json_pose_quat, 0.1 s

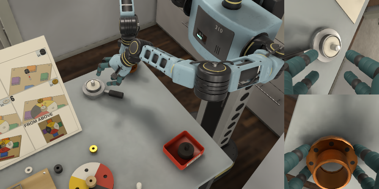R 342 -237 26, 0 0 -100, 89 46 0, 59, tips 19 -37 131, 19 38 131, -19 38 131, -19 -37 131. L 494 -152 115, 45 -45 -77, 42 -65 63, 39, tips 19 28 131, 19 -27 131, -19 -28 131, -19 28 131. Camera 796 586 945, -35 -54 -77, -85 52 2
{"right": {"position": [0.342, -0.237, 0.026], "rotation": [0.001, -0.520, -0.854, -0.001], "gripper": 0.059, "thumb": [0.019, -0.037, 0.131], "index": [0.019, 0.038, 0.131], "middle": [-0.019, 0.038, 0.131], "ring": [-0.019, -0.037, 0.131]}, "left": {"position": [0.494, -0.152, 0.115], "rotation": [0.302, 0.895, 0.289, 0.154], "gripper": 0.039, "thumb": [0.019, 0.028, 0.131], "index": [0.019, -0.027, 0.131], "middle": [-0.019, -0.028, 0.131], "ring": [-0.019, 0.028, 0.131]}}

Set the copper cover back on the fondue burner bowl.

{"right": {"position": [0.342, -0.237, 0.027], "gripper": 0.044, "thumb": [0.019, -0.008, 0.125], "index": [0.020, -0.008, 0.113], "middle": [-0.019, -0.007, 0.112], "ring": [-0.019, 0.008, 0.113]}, "left": {"position": [0.470, -0.126, 0.109], "rotation": [0.325, 0.781, 0.529, 0.057], "gripper": 0.038, "thumb": [0.019, 0.027, 0.131], "middle": [-0.019, -0.027, 0.131]}}
